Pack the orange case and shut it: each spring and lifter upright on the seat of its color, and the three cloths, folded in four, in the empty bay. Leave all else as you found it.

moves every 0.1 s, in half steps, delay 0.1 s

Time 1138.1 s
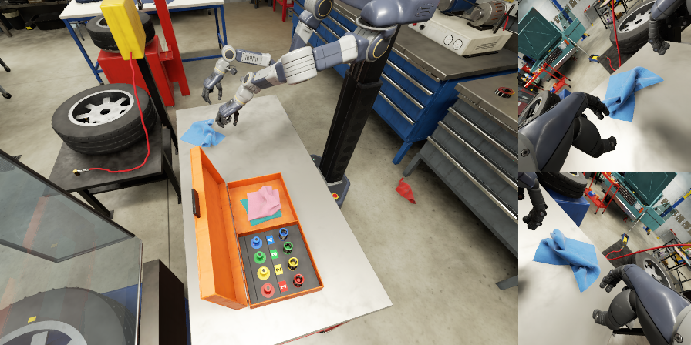C550 R441676518498600499414498449042t515518624i524575625m506575625r490540566l479539559e536648545 L464676469496600500599504516041t515481624i524425625m507425625r490460566l479461560e531583419

R485524473500488500500
R484528472500486500500t501504500i500498500m500499500
R483528469500486500500t500501500i500499500
R484528472500486500500t500503500i500498500
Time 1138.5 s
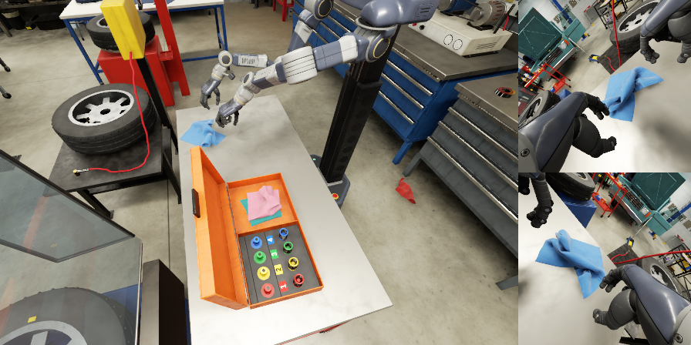C550 R438682513499600499419499442040t515520624i524574625m506575625r490540566l479539559e533646544 L464676468496600500599504516041t515481624i524425625m507425625r490460566l479461560e531583419

R485530470500486500500t500499500i500499500m500499500
R485534473500488500500
R487536477499492502500t500499500i500501500
R491536483500494503500
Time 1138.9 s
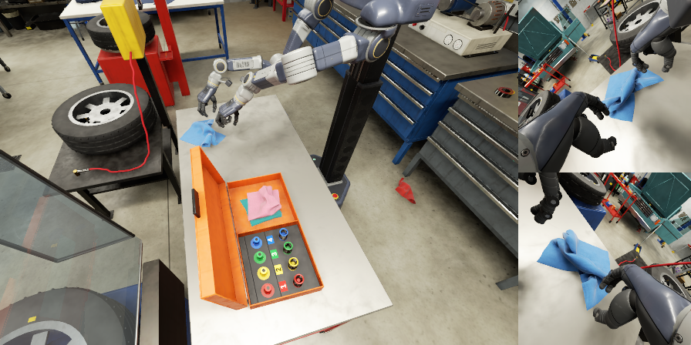C550 R434689507500600499425499434038t515520624i524573625m506574625r490540566l479539559e527642543 L464676468496600500599504516041t515481624i524425625m507425625r490460566l479461560e531583419

R494532488502496501500
R496526492
R498520496
R500510500
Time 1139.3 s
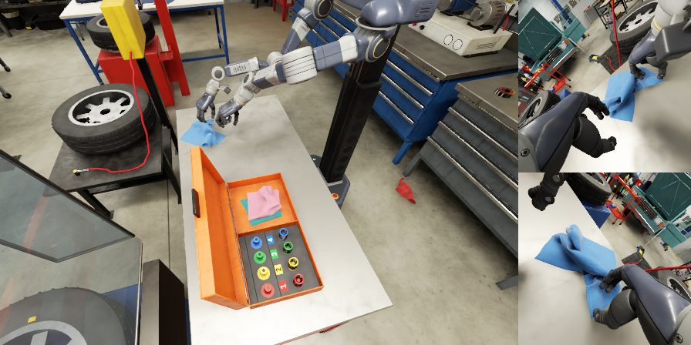C550 R432696503500600500427500432038t515520624i524574625m506573625r490540566l479539559e524640542 L464676468496600500599504516041t515481624i524425625m507425625r490460566l479461560e531583419

R502502501
hold
hold
hold
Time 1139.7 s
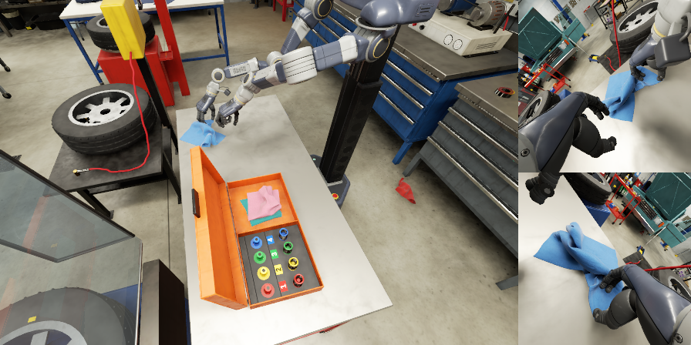C550 R432698503499600500427499432038t515520624i524574625m506573625r490540566l479539559e524639542 L464676468496600500599504516041t515481624i524425625m507425625r490460566l479461560e531583419

R503500500
R503502500499500502500
hold
R502502501
R502504501
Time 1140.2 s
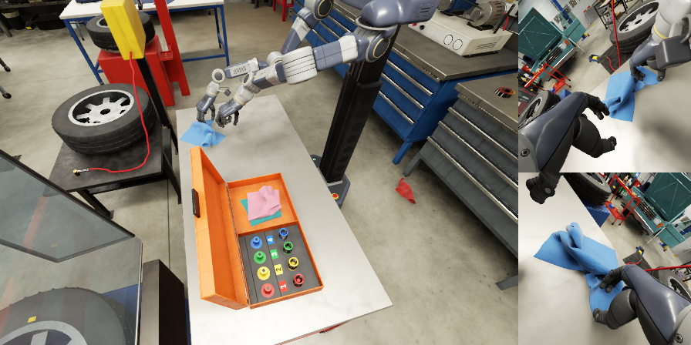C550 R432698503499600499427498432038t515520624i524574625m506573625r490540566l479539559e524639542 L464676468496600500599504516041t515481624i524425625m507425625r490460566l479461560e531583419

hold
hold
R502506501
Rt500501500
hold
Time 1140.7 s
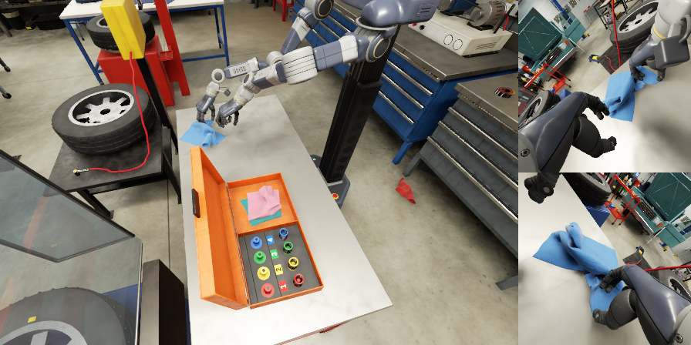C550 R431698503499600499427499432039t515519624i524574625m506573625r490540566l479539559e524639542 L464676468496600500599504516041t515481624i524425625m507425625r490460566l479461560e531583419

R504506501t500505500i500498500m500498500
Rt501515498i499493499m500494499r500500498l500500498
Rt502524494i499488498m500490497r500500497
Rt502522494i499489498m500490497l500500497
Rt501512496i499492498m500493498r500500497
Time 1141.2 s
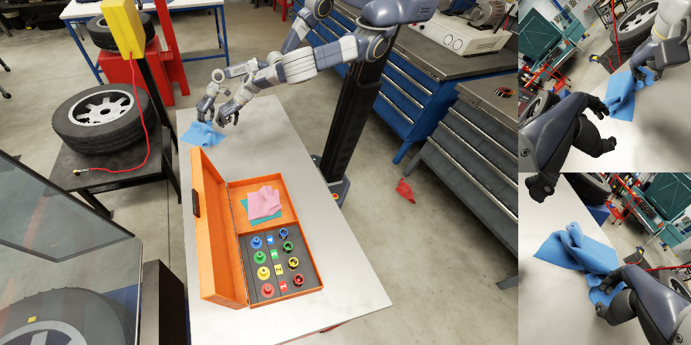C550 R431699503499600499427499432014t516536621i523565624m506566623r490540564l479539558e524639542 L464676468496600500599504516041t515481624i524425625m507425625r490460566l479461560e531583419

R503504502t499484505i501507502m500505503r500500502l500500502
Rt498483505i501508502m500506503r500500502l500500502
R503504502i502510503
Rt499493502i501503501m500500501r500500502l500500501
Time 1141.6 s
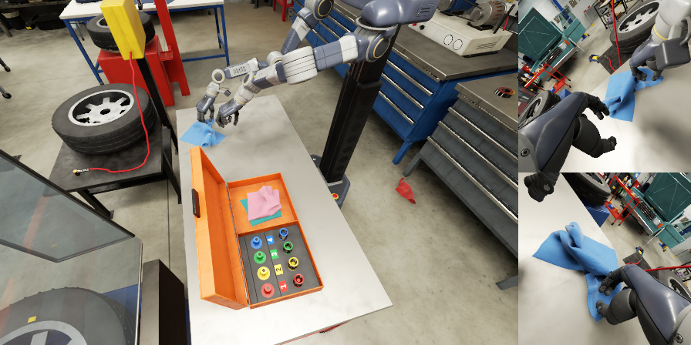C550 R431699503498600499427498432018t516533623i523566625m506567625r490540565l479539558e524639542 L464676468496600500599504516041t515481624i524425625m507425625r490460566l479461560e531583419

Rt499493502i501501501m500499501r500500501
Rt499496502i500502501m500501501
Rt500507499i499496499m500497499r500501499l500500499
Rt501516495i499492498m500492497r500500497l500500497
Rt502520493i499490497m500490496l501500497
Rt502517493i499491497m499491496r500500497
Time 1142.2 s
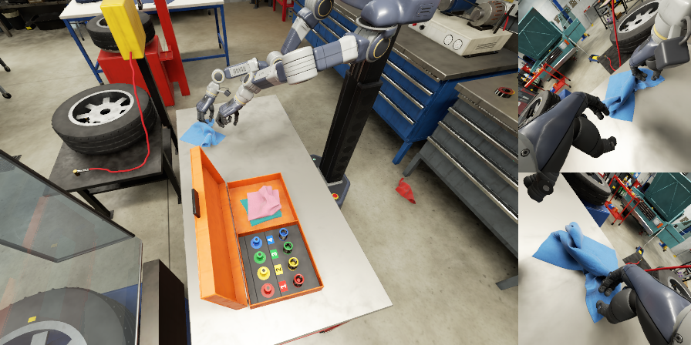C550 R431699503498600499427498432010t516538622i523562624m506563624r490540565l478539558e524639542 L464676468496600500599504516041t515481624i524425625m507425625r490460566l479461560e531583419

Rt501510496m499494498r500500497l501501498
Rt500502500i500497500m500498500r500500497l501501498
R506504502t499485506i501503503m501504504r500500504l500499504
R506506502i501505503m501506504
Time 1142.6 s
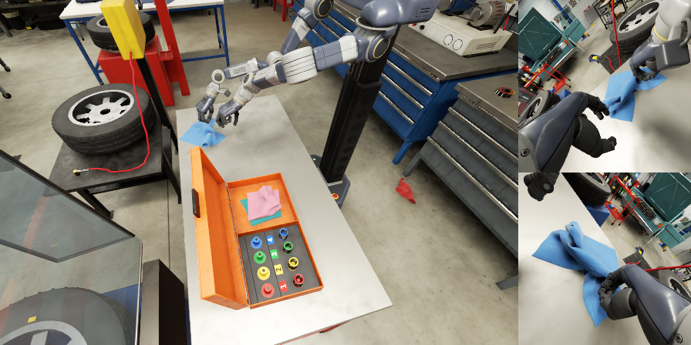C550 R431699503498600499427498432000t516549619i523557623m506555622r490540561l479540555e524639542 L464676468496600500599504516041t515481624i524425625m507425625r490460566l479461560e531583419

Ri501503502m500504503r499501504l500499504
Rt499496502i501504501l500500501
Rt500503500i501500500m500498500r500500499l500501499
Rt501510497i499497499m500495498r500500497l500500497
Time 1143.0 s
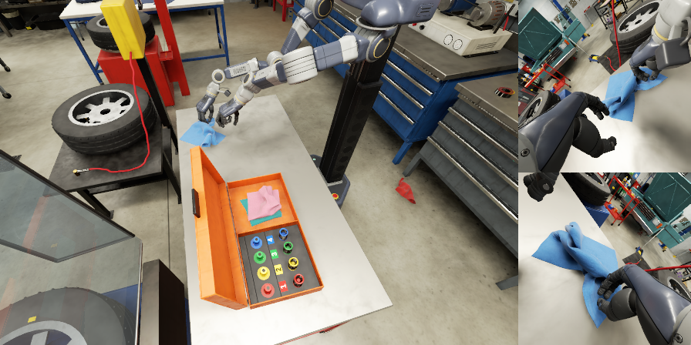C550 R431699503498600499427498432004t515540623i523558624m506559625r490541566l479539559e524639542 L464676468496600500599504516041t515481624i524425625m507425625r490460566l479461560e531583419

Rt501513495i499494498m500493497
Rt502517493i498492497m499492496r500500497l501500497
Rt502515493i499493498m499493497r500500497l501501498
Ri499493498l501501498
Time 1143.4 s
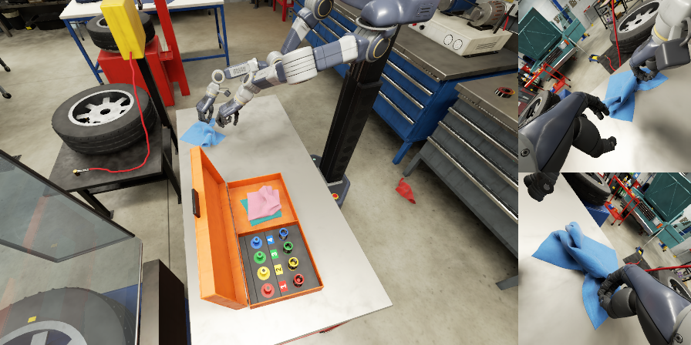C550 R431699503498600499427498432000t516548621i523555623m506554623r490540562l479539556e524639542 L464676468496600500599504516041t515481624i524425625m507425625r490460566l479461560e531583419

R502498501500500500500t500491503i501504502m501504502r500500504l500500504
Rt501500500i500501500m501500500r500500503l500499503
Rt501510496i499496498m500495498r500501500l500500501
Rt502518492i498492497m499491496r500500497l500500497
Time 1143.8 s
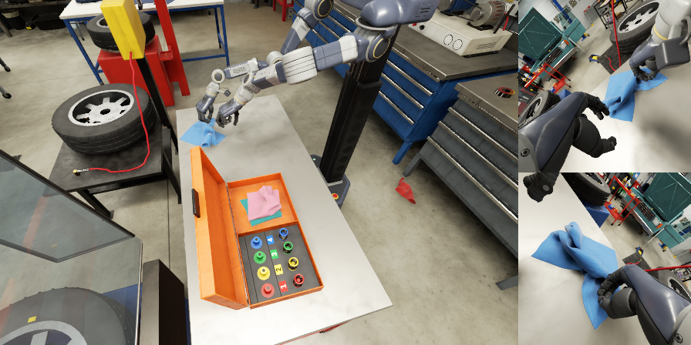C550 R431699503498600498427498432000t516545622i523556624m506555623r490540564l479539558e524639542 L464676468496600500599504516041t515481624i524425625m507425625r490460566l479461560e531583419

Rr500500497l501500497
Rt501509496i499495498m500496498r500500497l501501498
Rt499489504i501501502m501504503r500500505l500500504
R502496501500502500500t500491503i501503501m501505502r500500505l499501504
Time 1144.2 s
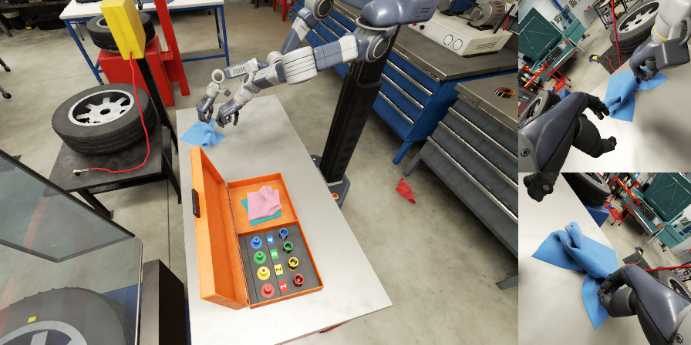C550 R431699503498600499427498432000t516548621i523556624m505552623r490540561l479540555e524639542 L464676468496600500599504516041t515481624i524425625m507425625r490460566l479461560e531583419

R503494500t499491503m501504502l500500503
R503492500500504500500t500492501i500504500m500505500l500500501
R502490501500506500500t500492501i500503501m500505501
R502490501500508500500t500493500i500503500m500505500l500499501
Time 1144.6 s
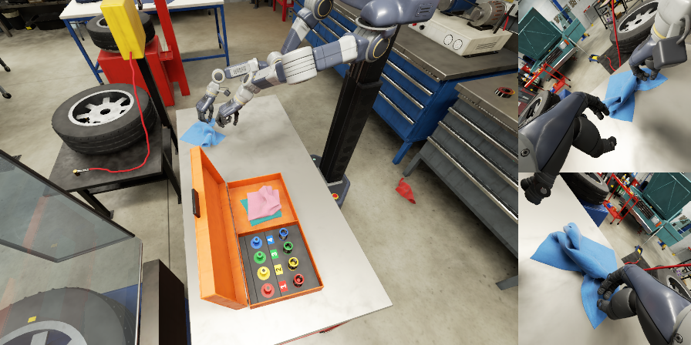C550 R431698503498600499425498434007t515537624i523559625m506558625r490540566l479540559e524640542 L464676468496600500599504516041t515481624i524425625m507425625r490460566l479461560e531583419

R502490501500510500500t500494500i500504500m500505500
R503490502500512500500t500496500i500504500
R503492502499514502500t500495500i500505500m500505500
R502494504499516502500t500495500i500505500m500504500
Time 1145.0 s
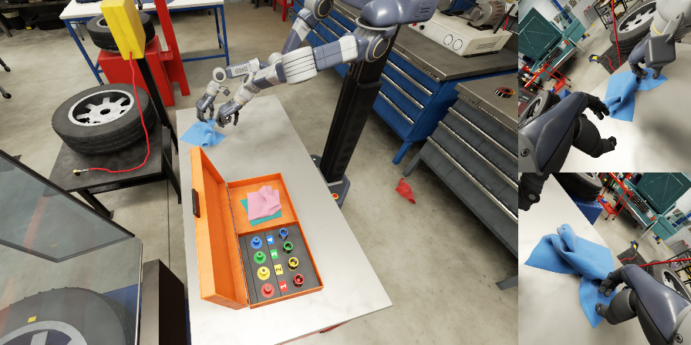C550 R431696503498600499420498440018t515530624i523564625m506564625r490540566l478539560e526641541 L464676468496600500599504516041t515481624i524425625m507425625r490460566l479461560e531583419

R501494506500516500500t500495500i500505500m500505500
R502494504500516500500t500496500i500504500m500504500
R502496504500518500500t500495500i500504500m500505500
R502496504502518501500t500495500i500504500m500504500
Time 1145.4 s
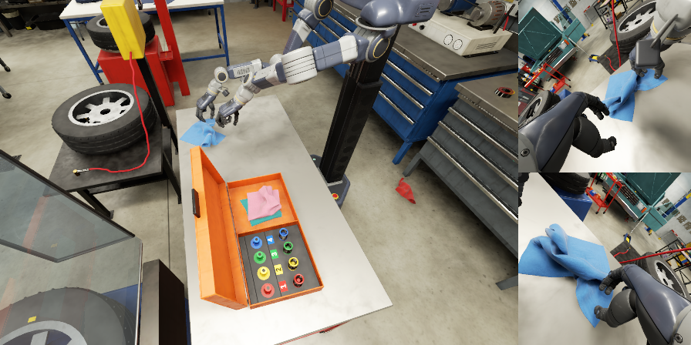C550 R431695504498600498413497450029t515525624i523569625m506569625r490540566l478539560e528642541 L464676468496600500599504516041t515481624i524425625m507425625r490460566l479461560e531583419

R501498506502518501500t500495500i500505500m500505500
R501498506500518500500t500496500i500504500m500504500
R502500504499518502500t500495500i500505500m500504500
R502502501499518502500t500495500i500504500m500504500
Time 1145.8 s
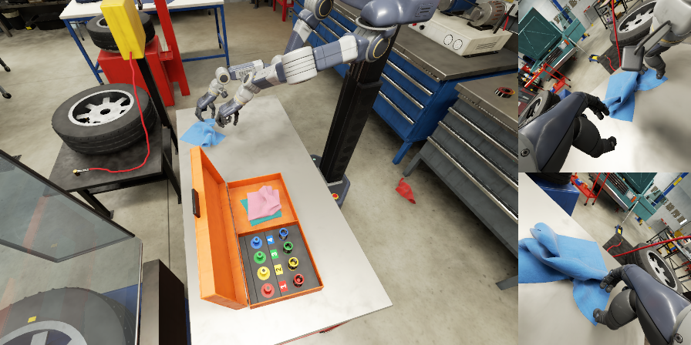C550 R430695505497600499407497463040t515519624i523575625m506575625r490540566l478539560e530643540 L464676468496600500599504516041t515481624i524425625m507425625r490460566l479461560e531583419

R502506501500518500500i500504500m500504500
R502508501500514500500t500497500
R502510501500508500500
R503512502500504500500
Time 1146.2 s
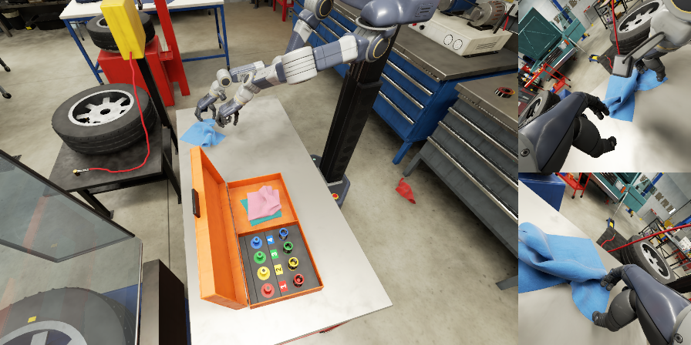C550 R430697505497600499404497474049t514515624i523579625m506579625r490540566l478539560e531643539 L464676468496600500599504516041t515481624i524425625m507425625r490460566l479461560e531583419

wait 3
Rt501500500
R503502500
R503506500
R503508500
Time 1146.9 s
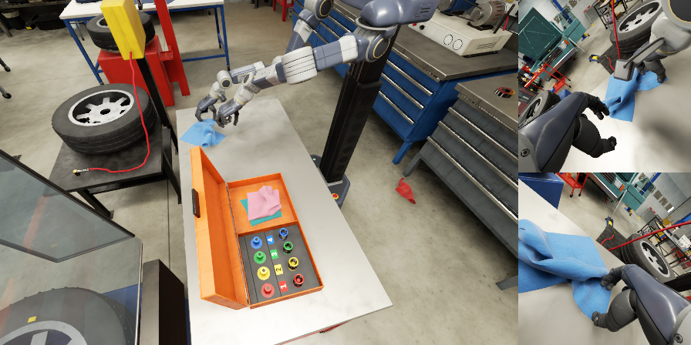C550 R430698505497600499403497475050t515514624i523579625m506579625r490540566l478539560e531643539 L464676468496600500599504516041t515481624i524425625m507425625r490460566l479461560e531583419

hold
R503510502
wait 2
Rt502501501
hold
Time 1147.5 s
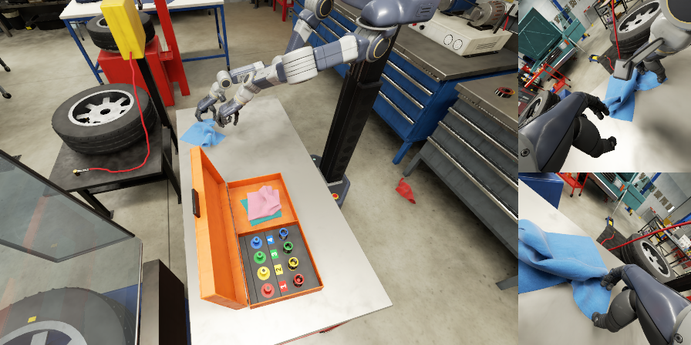C550 R430698505497600499403497475050t515514624i523579625m506579625r490540566l478539560e530643538 L464676468496600500599504516041t515481624i524425625m507425625r490460566l479461560e531583419

Rt501502500i500499500m500499500
Rt501506500i500497500m500498500
R504508501t501514498i500493499m500494499r500500497l501501498
Rt502521497i499490499m500491498
Rt500501500i500500501m500499500r500500501l501500500
Rt500492501i500503501l500500501
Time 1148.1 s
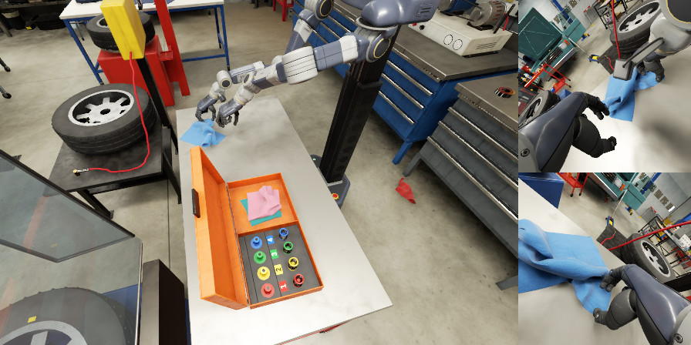C550 R430698505497600499403497475034t515525623i523573625m506574624r490540564l479540558e530643538 L464676468496600500599504516041t515481624i524425625m507425625r490460566l479461560e531583419

R504506501t499486502
R506508502t499487502l500500501
Rt500491502i500499500m500499501
Rt500493501
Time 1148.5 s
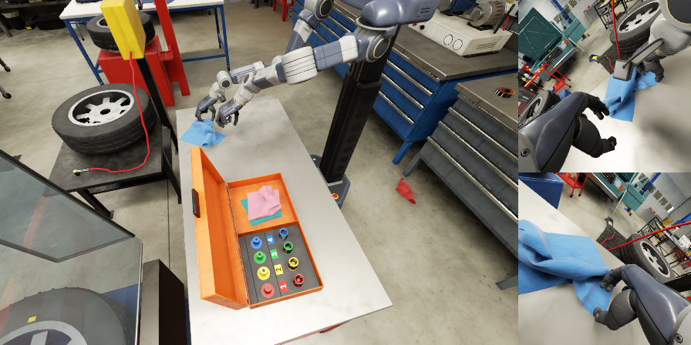C550 R430698505497600499403496475040t515520624i523575626m506576625r490540566l479539559e531643538 L464676468496600500599504516041t515481624i524425625m507425625r490460566l479461560e531583419

R505512504t500497501i500498500m500499500
Rt501507499i500497499m500497499r500500499l500500499
Rt501517497i500493499m500493498r500500497l500500497
Rt502525494i499489498m500490497
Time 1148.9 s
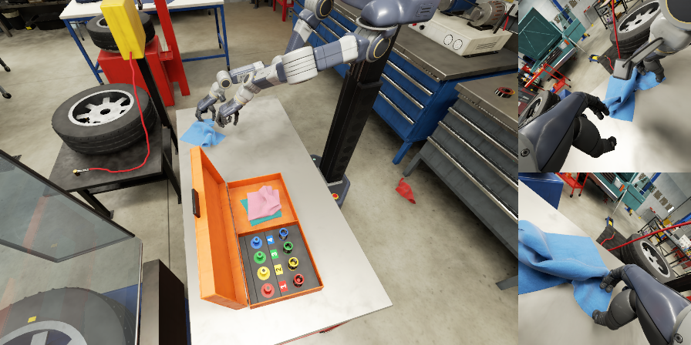C550 R430698505497600499403497475039t515519624i523573625m506574625r490540566l479539559e530643538 L464676468496600500599504516041t515481624i524425625m507425625r490460566l479461560e531583419

Rt500499501i500501501m500500501r499500500l501500500
Rt500490503i501503501m500503502r500500502l500500502
Rt499484504i501507502r500500502
R507510501501500498500t499486502
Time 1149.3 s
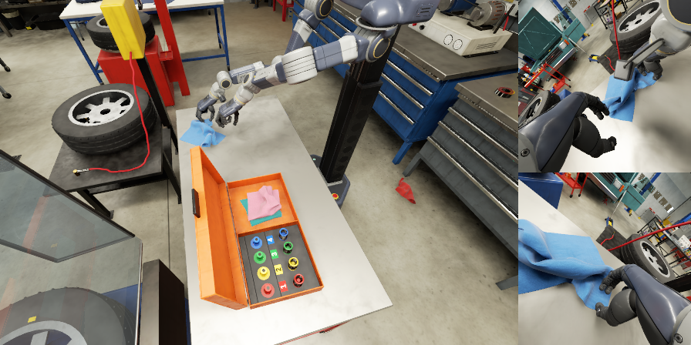C550 R430698505496600499403496475026t516529623i524570625m506571625r490540565l479539559e531643538 L464676468496600500599504516041t515481624i524425625m507425625r490460566l479461560e531583419

Rt499487502i500501500m500501500
R508512503t500488501
Rt500490501
Ri500499500
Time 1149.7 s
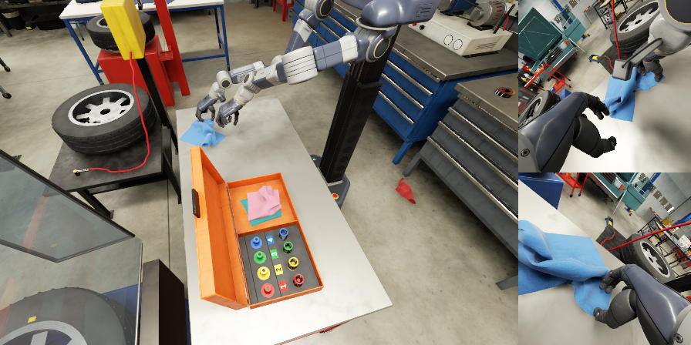C550 R430698505497600499403497475036t515521625i524572626m506572625r490540566l479539559e530643538 L464676468496600500599504516041t515481624i524425625m507425625r490460566l479461560e531583419

hold
Rt500492501i500503500m500503500
R508512503499500504500t500492500i500503500
R511512506499500512500t501492500i500503500
R511512506499500512500t501491500i500504500m500503500
